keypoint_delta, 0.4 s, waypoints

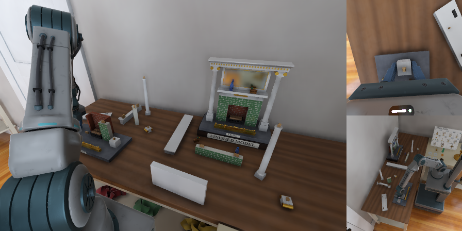R -499 486 679, -18 98 8, 40 0 91, 42. Base. Camera 525, -1 52 85, 100 2 0

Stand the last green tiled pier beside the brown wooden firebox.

R501460503502500501505500500 B500500500
